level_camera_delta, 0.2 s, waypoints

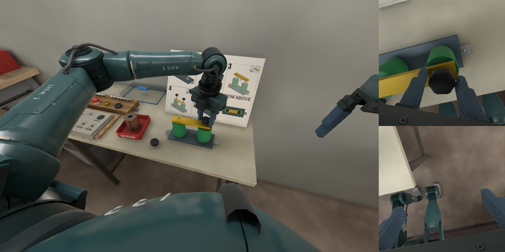R 351 216 177, 0 100 -1, 96 0 -27, 110. L 62 342 361, 0 100 0, 73 0 -68, 41. Base. Head 16 46. Camera 464, 0 72 69, 100 0 0

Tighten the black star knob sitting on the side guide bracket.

R500500500 L500500500500445500500 B500500500 E500500
